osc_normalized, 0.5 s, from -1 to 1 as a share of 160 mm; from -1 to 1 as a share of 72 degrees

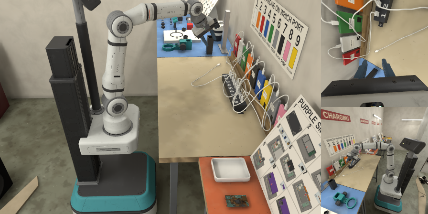R 567 227 181, 47 23 -85, -81 -28 -52, 42. Base. Camera 281 -1175 772, 1 81 -59, 100 -2 -1

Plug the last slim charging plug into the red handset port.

[-0.006, -0.014, -0.340, 0.307, 0.130, -0.294, 0.24, 0.000, 0.000, 0.000]
